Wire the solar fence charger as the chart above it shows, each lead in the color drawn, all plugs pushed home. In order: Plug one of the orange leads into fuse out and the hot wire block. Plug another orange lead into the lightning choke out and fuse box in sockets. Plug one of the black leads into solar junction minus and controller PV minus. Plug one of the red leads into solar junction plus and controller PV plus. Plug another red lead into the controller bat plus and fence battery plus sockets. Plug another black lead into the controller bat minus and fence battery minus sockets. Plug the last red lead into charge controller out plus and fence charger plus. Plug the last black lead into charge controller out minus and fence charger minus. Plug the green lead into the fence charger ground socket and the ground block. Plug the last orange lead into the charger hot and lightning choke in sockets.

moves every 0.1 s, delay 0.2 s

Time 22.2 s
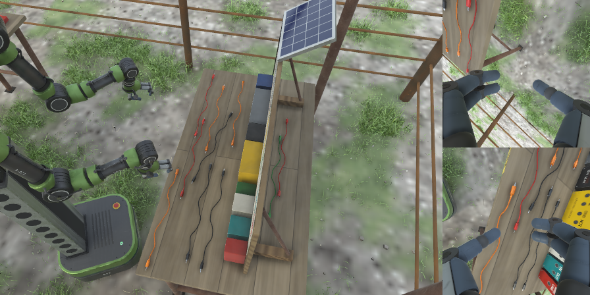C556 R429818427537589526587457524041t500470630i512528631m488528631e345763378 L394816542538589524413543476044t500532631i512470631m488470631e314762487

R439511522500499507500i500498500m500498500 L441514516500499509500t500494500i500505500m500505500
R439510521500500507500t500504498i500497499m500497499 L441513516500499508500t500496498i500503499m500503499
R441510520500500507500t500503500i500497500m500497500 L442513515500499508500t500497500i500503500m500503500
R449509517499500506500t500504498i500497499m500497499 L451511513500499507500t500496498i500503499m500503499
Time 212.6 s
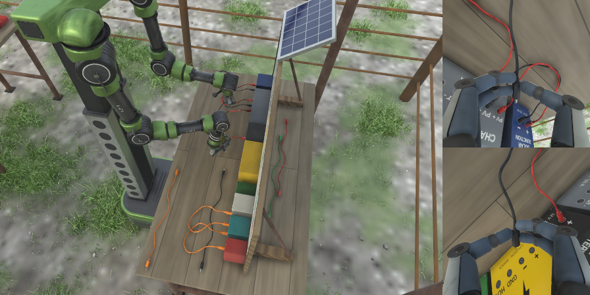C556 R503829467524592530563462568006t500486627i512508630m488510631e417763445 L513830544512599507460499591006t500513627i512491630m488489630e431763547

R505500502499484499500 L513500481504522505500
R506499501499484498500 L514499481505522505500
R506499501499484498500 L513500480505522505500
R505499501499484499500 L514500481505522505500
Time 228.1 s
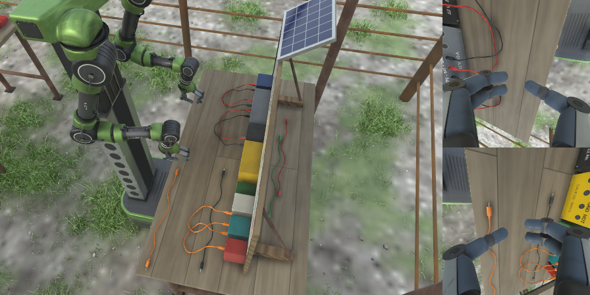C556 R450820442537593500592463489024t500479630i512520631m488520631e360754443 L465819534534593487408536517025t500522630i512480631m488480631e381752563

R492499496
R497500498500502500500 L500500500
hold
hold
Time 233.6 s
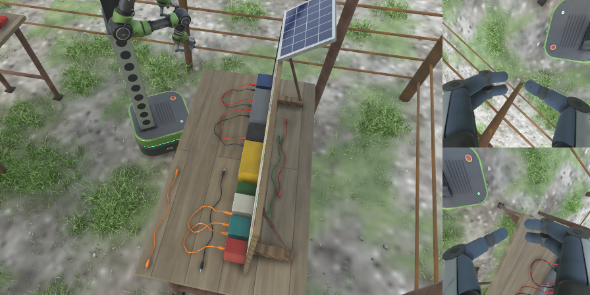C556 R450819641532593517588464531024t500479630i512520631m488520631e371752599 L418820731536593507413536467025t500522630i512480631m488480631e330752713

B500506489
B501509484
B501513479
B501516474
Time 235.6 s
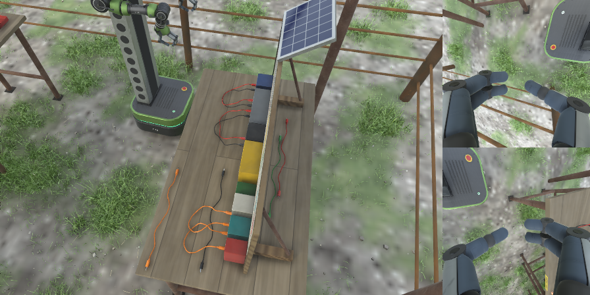C556 R421819654536593493588464470024t500479630i512520631m488520631e333752674 L452819744532593483411536528025t500522630i512480631m488480631e375752787

B507548415
B507549414
B507549413
B507550412
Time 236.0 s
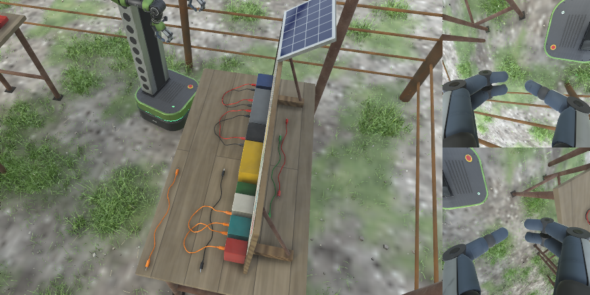C556 R413819665532593483576464446024t500479630i512520631m488520631e333752705 L468819743526593475423536552025t500522630i512480631m488480631e403752804

B507550412
B507550413
B507549413
B507548414
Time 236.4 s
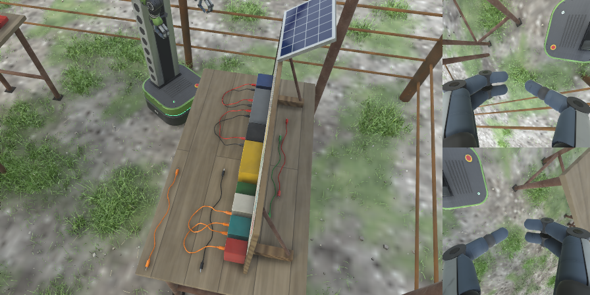C556 R409819674528593476562464430024t500479630i512520631m488520631e342752736 L480819738520593469437536569025t500522630i512480631m488480631e435752813

B507548415
B506547417
B506546419
B506545421
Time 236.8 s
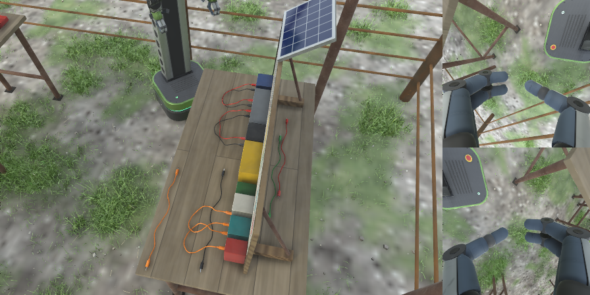C556 R407819688520593469539464415024t500479630i512520631m488520631e357752762 L493820728510593465459536584025t500522630i512480631m488480631e467752814

B506544423
B505542426
B505540429
B505538432
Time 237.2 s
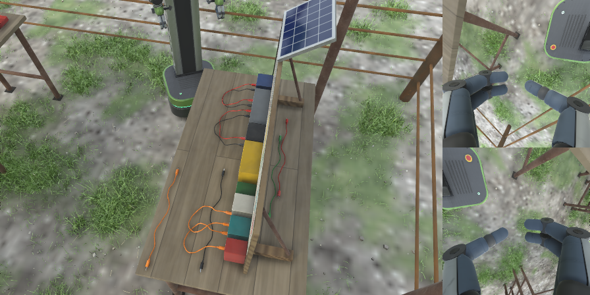C556 R407819698513593466521464409024t500479630i512520631m488520631e377752783 L500820720503593464477536590025t500522630i512480631m488480631e495752807

B505537436
B504535440
B503532444
B503529448
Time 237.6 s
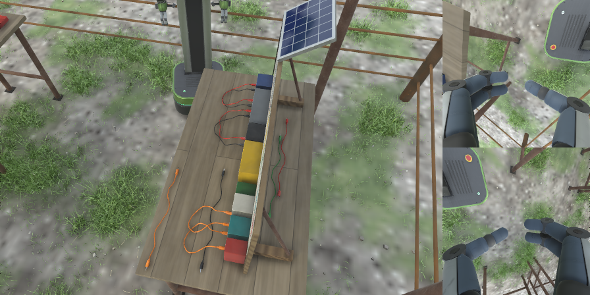C556 R411819707505593464501464407024t500479630i512520631m488520631e397752796 L506820709495593464497536593025t500522630i512480631m488480631e517752797

B503527452
B503525456
B502522461
B502519466
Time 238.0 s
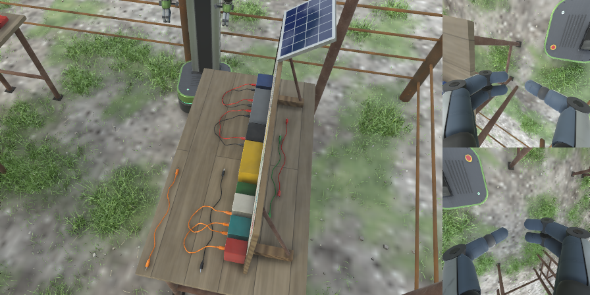C556 R414819713500593464487464408024t500479630i512520631m488520631e413752803 L508820701489593465511536593025t500522630i512480631m488480631e532752787

B501517471
B501514476
B501511482
B501507487
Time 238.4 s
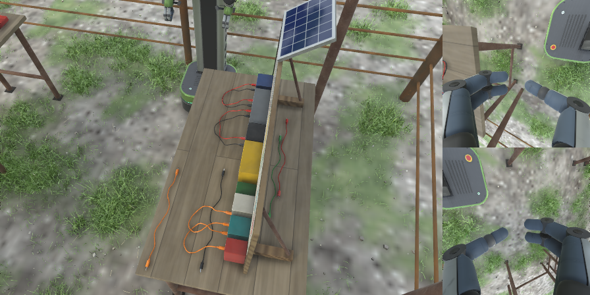C556 R416819716497593464479464409024t500479630i512520631m488520631e423752806 L509820696487593466519536592025t500522630i512480631m488480631e541752779

B500505492
hold
hold
hold
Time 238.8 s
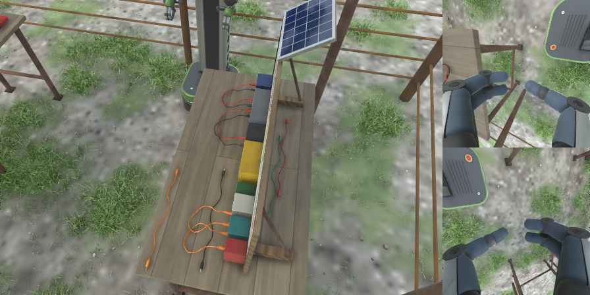C556 R417819718496593464476464410024t500479630i512520631m488520631e427752807 L509820694485593467522536591025t500522630i512480631m488480631e544752777

B500502500
B499506500
B499512500
B499518500
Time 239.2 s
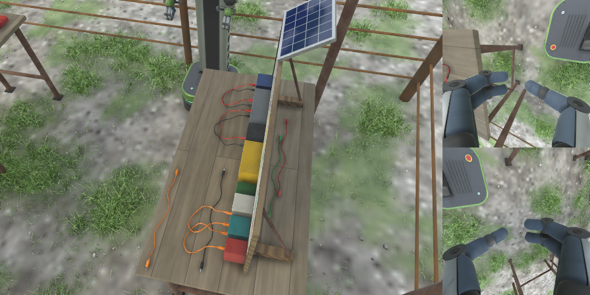C556 R417819718496593464476464410024t500479630i512520631m488520631e428752807 L510819694486593467522536591025t500522630i512480631m488480631e545752777

B498524500
B497530500
B497535500
B497540500
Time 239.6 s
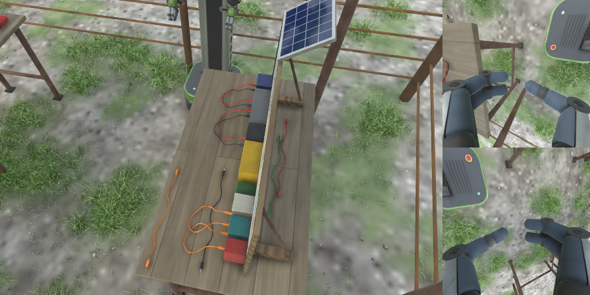C556 R425819716496593464476464410024t500479630i512520631m488520631e437752805 L518819693486593467522536591025t500522630i512480631m488480631e554752775

B496545500
B496549500
B496553500
B495557500
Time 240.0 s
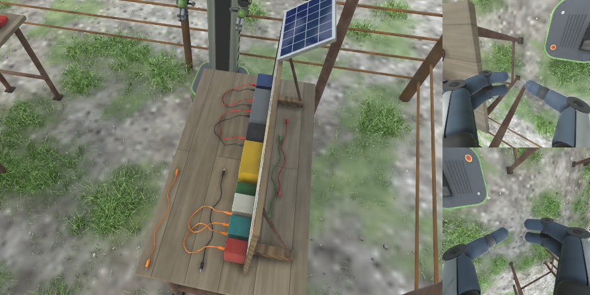C556 R443819713496593464476464410024t500479630i512520631m488520631e456752802 L535819690486593467522536591025t500522630i512480631m488480631e573752772

B495561500
B495564500
B494566500
B494567500
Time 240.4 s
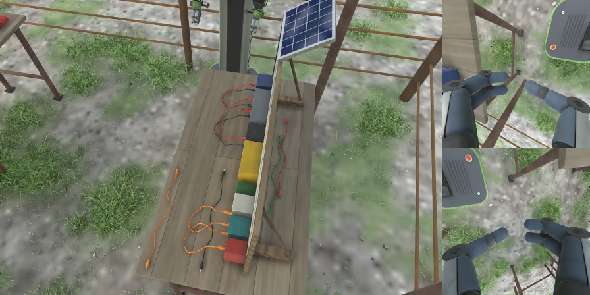C556 R468819709496593464476464410024t500479630i512520631m488520631e482752798 L560819686486593467522536591025t500522630i512480631m488480631e598752768

B494569500
B494570500
B494570500
B494570500
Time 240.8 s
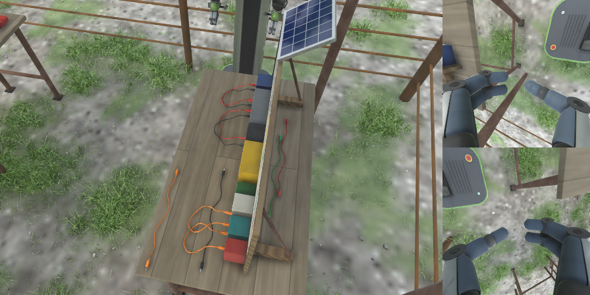C556 R501819704496593464476464410024t500479630i512520631m488520631e511752793 L593820680485593467522536591025t500522630i512480631m488480631e628752763

B494570500
B494569501
B495567501
B495564500
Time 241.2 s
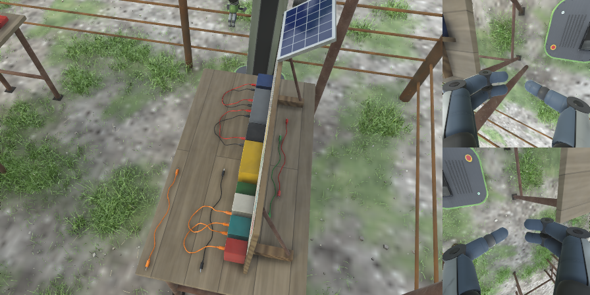C556 R527819700496593464476464410024t500479630i512520631m488520631e541752788 L620820676485593467522536591025t500522630i512480631m488480631e658752758

B495562500
B495559500
B495555500
B496551500
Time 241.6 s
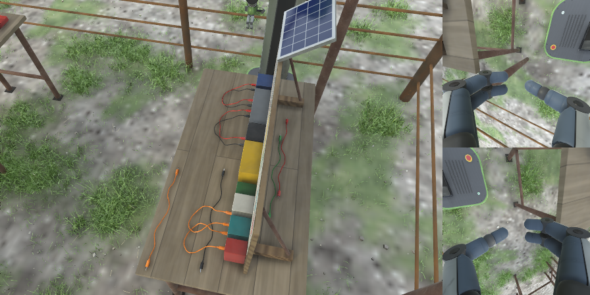C556 R558819694496593464476464410024t500479630i512520631m488520631e567752783 L650820671485593467522536591025t500522630i512480631m488480631e684752754

B496547500
B496542500
B497537500
B498532500
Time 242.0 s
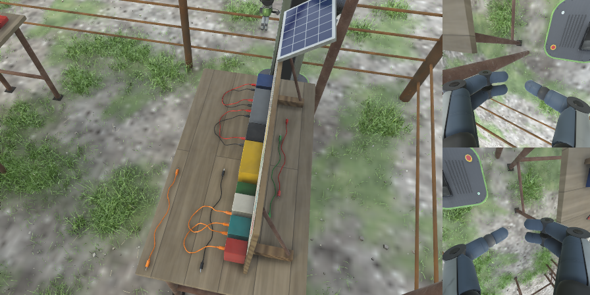C556 R576819691496593464476464410024t500479630i512520631m488520631e587752780 L669820668485593467521536591025t500522630i512480631m488480631e704752750

B498526500
B498520500
B499514500
B499509500
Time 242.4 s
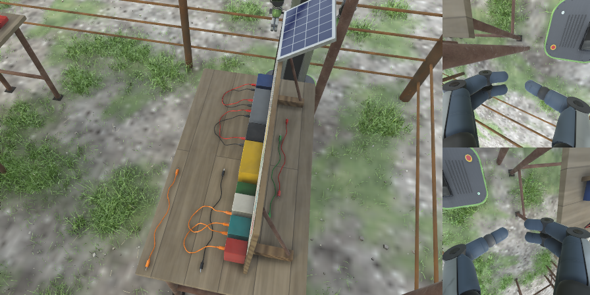C556 R590819689496593464476464410024t500479630i512520631m488520631e599752778 L682820666485593467521536591025t500522630i512480631m488480631e716752748

hold
hold
hold
hold
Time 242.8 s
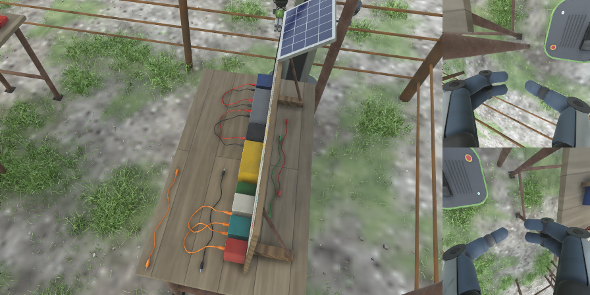C556 R592819689496593464476464410024t500479630i512520631m488520631e601752778 L684820665485593467522536591025t500522630i512480631m488480631e718752748

hold
hold
hold
B500501499
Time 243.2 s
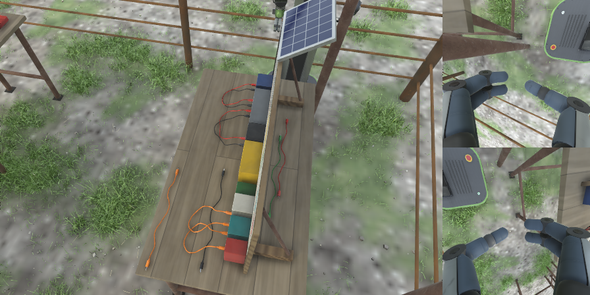C556 R592819689496593464476464410024t500479630i512520631m488520631e601752778 L684820665486593467522536591025t500522630i512480631m488480631e718752748

B499504495
B499509491
B499514486
B498518482
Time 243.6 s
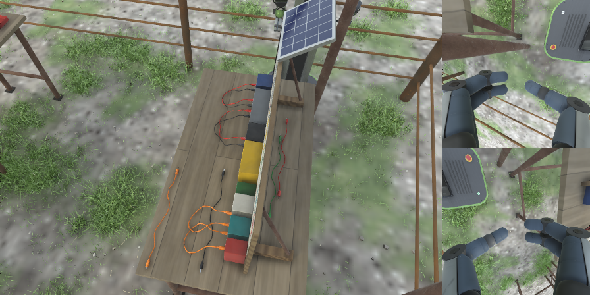C556 R592819689496593464475464410024t500479630i512520631m488520631e604752778 L684819665485593467522536591025t500522630i512480631m488480631e720752747

B497521477
B497525473
B498530469
B497534465
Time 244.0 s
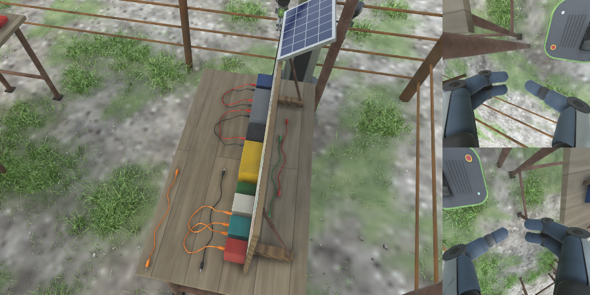C556 R598819692493593464470464412024t500479630i512520631m488520631e615752780 L688820662483593468528536589025t500522630i512480631m488480631e730752741

B497537461
B496540457
B496544453
B496548450
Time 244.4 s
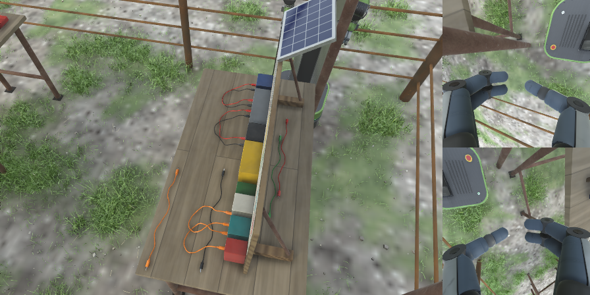C556 R609819696489593465459464416024t500479630i512520631m488520631e636752782 L695819655480593470539536585025t500522630i512480631m488480631e745752730

B496551447
B496554443
B496557440
B496559438
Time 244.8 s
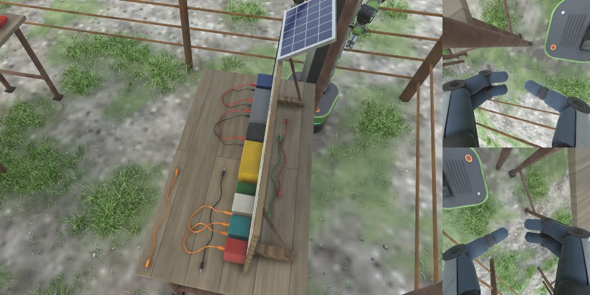C556 R624819700484593467447464424024t500479630i512520631m488520631e664752780 L703819646475593474552536578025t500522630i512480631m488480631e764752711

B496561435
B496564433
B496566431
B496568429
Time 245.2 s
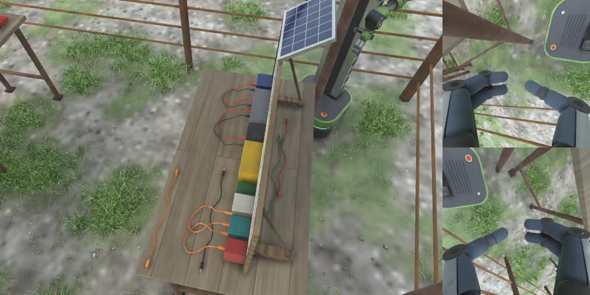C556 R641819700478593471434464434024t500479630i512520631m488520631e698752771 L709819634471593478564536568025t500522630i512480631m488480631e782752685

B496570427
B496571426
B496571425
B496572424
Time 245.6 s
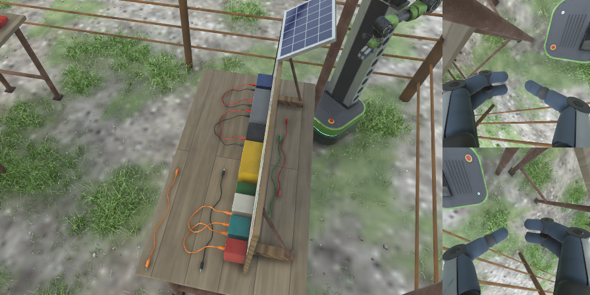C556 R662819697473593476422464449024t500479630i512520631m488520631e733752754 L715819618467593485577536553025t500522630i512480631m488480631e797752651

B496573423
B496574423
B496573423
B496573423
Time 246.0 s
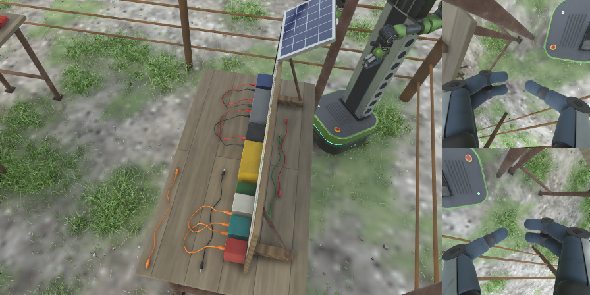C556 R685819688467593484411464471024t500479630i512520631m488520631e765752728 L716819598464593494588536531025t500522630i512480631m488480631e804752613

B497573423
B496572424
B496571425
B496570426
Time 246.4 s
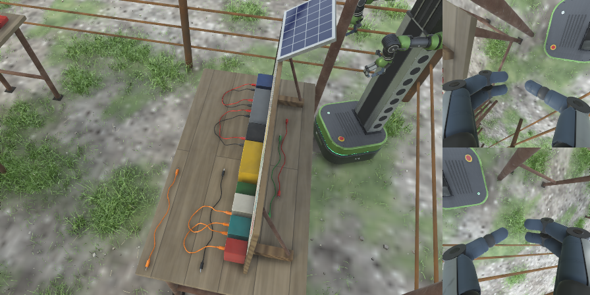C556 R702819676465593491407464489024t500479630i512520631m488520631e790752695 L713819582464593501592536513025t500522630i512480631m488480631e801752575

B496569428
B496567430
B496565432
B496563434
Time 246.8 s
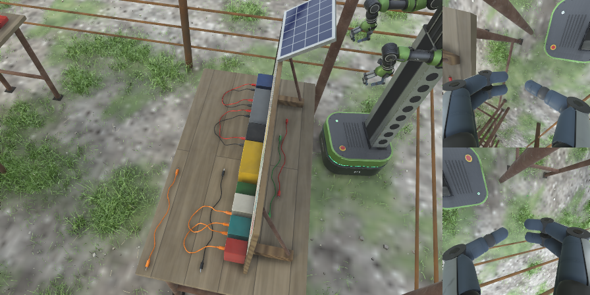C556 R717819658463593500408464512024t500479630i512520631m488520631e807752660 L706819564465593510593536490025t500522630i512480631m488480631e792752540

B496560436
B496558439
B496555442
B496553445
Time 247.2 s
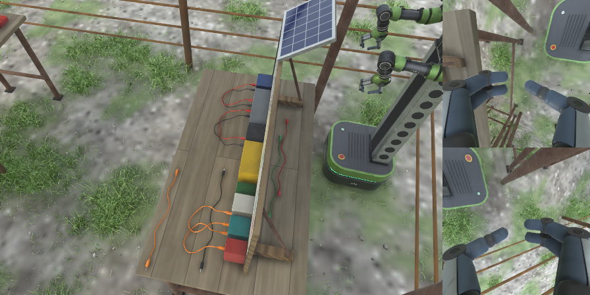C556 R726819643464593506411464528024t500479630i512520631m488520631e815752626 L698820552467593516590536474025t500522630i512480631m488480631e777752512

B497549448
B497546451
B496543455
B496539459
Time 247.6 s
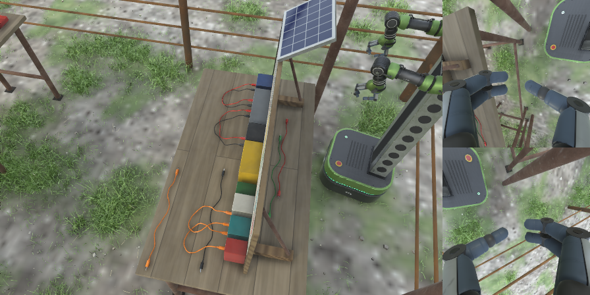C556 R731819627466593512417464543024t500479630i512520631m488520631e816752598 L688820542471593522584536459025t500522630i512480631m488480631e761752491

B497535463
B497531467
B497528471
B498524475
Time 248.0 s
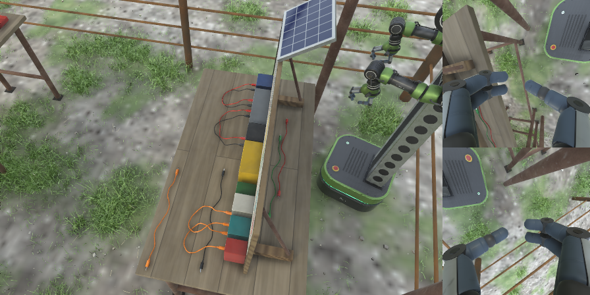C556 R733819617467593516422464551024t500479630i512520631m488520631e814752578 L681820537473593525579536450025t500522630i512480631m488480631e747752477

B498520479
B498515483
B499511488
B499507493
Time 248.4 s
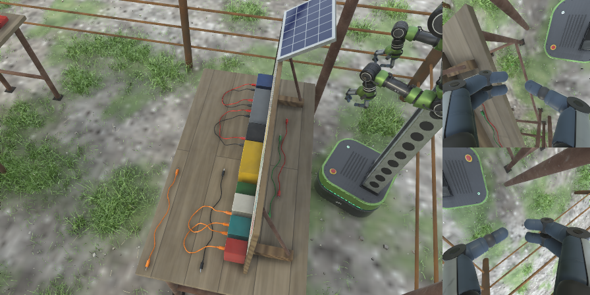C556 R734819610468593518426464557024t500479630i512520631m488520631e812752566 L676820534475593526575536445025t500522630i512480631m488480631e739752470

hold
hold
hold
B501503502
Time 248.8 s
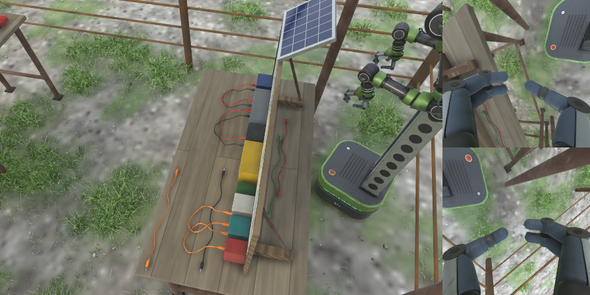C556 R734819608469593519427464558024t500479630i512520631m488520631e812752564 L675820534476593527574536443025t500522630i512480631m488480631e737752469

B503510509
B505521519
B507532528
B510542537
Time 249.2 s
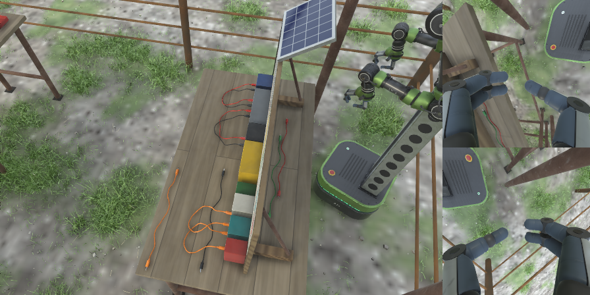C556 R732819607468593518426464557024t500479630i512520631m488520631e807752563 L674819532475593526575536445025t500522630i512480631m488480631e735752466

B512550545
B513557551
B513561554
B513563556
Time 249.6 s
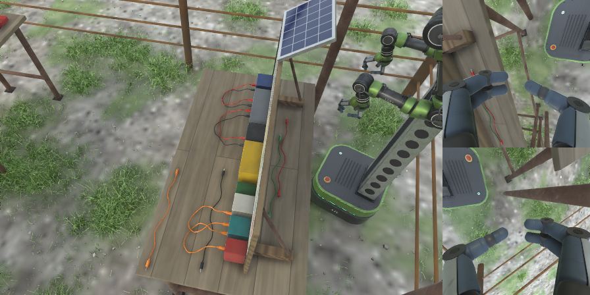C556 R707819591466593514420464548024t500479630i512520631m488520631e787752556 L659820509472593523581536454025t500522630i512480631m488480631e728752451

B513564557
B513562556
B513558552
B512552547
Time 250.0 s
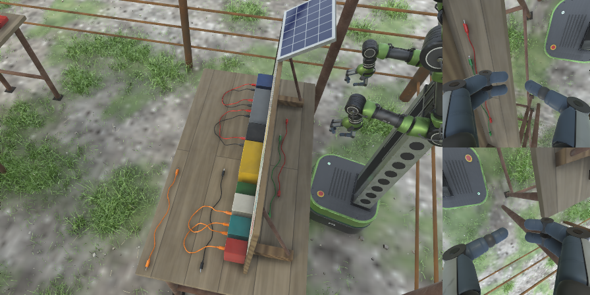C556 R674819560465593507412464532024t500479630i512520631m488520631e762752542 L642820470468593518589536470025t500522630i512480631m488480631e721752428

B510544540
B508535532
B506525522
B504514513
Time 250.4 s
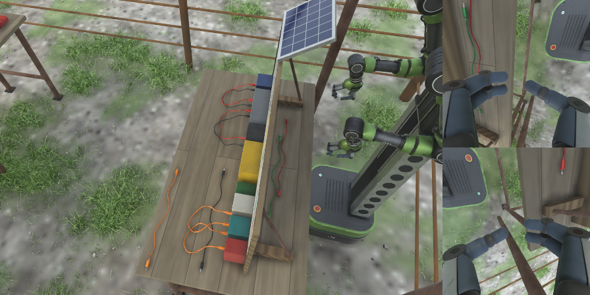C556 R655819536464593503409464521024t500479630i512520631m488520631e745752530 L635820443467593514592535481025t500522630i512480631m488480631e719752412

hold
hold
hold
hold
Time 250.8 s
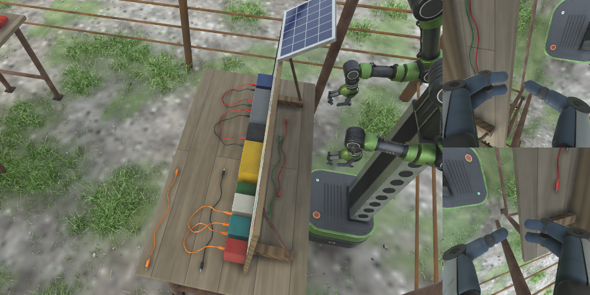C556 R653819532464593502409464519024t500479630i512520631m488520631e742752527 L634820439466593513592536483025t500522630i512480631m488480631e719752409

hold
hold
R483505497 L481506492
R466511498 L464511487499500500500
